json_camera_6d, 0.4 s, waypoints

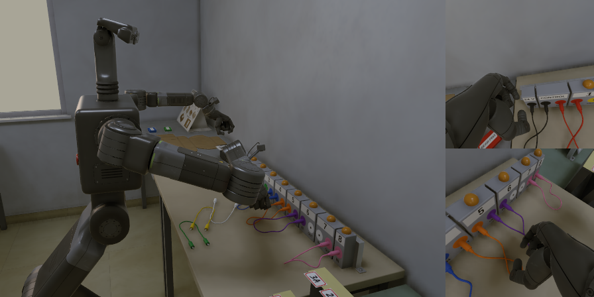R 134 203 1258, 13 74 66, 54 50 -68, 12, tips 17 28 107, 17 66 107, 6 43 74, -10 40 66, -21 39 59. L 17 -67 1743, 19 98 5, -78 18 -60, 12, tips 17 -28 107, 18 -66 107, 6 -44 74, -10 -40 66, -21 -39 60. Base. Camera 652, 1 -95 -30
{"right": {"position": [0.134, 0.203, 1.258], "rotation": [0.833, -0.443, 0.330, 0.537, 0.504, -0.677], "gripper": 0.012, "thumb": [0.017, 0.028, 0.107], "index": [0.017, 0.066, 0.107], "middle": [0.006, 0.043, 0.074], "ring": [-0.010, 0.040, 0.066], "little": [-0.021, 0.039, 0.059]}, "left": {"position": [0.017, -0.067, 1.743], "rotation": [0.598, -0.079, -0.798, -0.778, 0.182, -0.601], "gripper": 0.012, "thumb": [0.017, -0.028, 0.107], "index": [0.018, -0.066, 0.107], "middle": [0.006, -0.044, 0.074], "ring": [-0.010, -0.040, 0.066], "little": [-0.021, -0.039, 0.060]}, "base": [0.000, 0.000, 0.000]}

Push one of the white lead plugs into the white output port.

{"right": {"position": [0.040, 0.183, 1.336], "rotation": [0.534, -0.603, 0.592, 0.840, 0.304, -0.449], "gripper": 0.012, "thumb": [0.017, 0.027, 0.107], "index": [0.017, 0.066, 0.107], "middle": [0.006, 0.043, 0.074], "ring": [-0.010, 0.041, 0.066], "little": [-0.021, 0.039, 0.059]}, "left": {"position": [0.018, -0.067, 1.743], "rotation": [0.598, -0.079, -0.798, -0.778, 0.183, -0.601], "gripper": 0.012, "thumb": [0.018, -0.028, 0.107], "index": [0.018, -0.066, 0.107], "middle": [0.006, -0.044, 0.074], "ring": [-0.010, -0.040, 0.066], "little": [-0.021, -0.039, 0.060]}, "base": [0.000, 0.000, 0.000]}
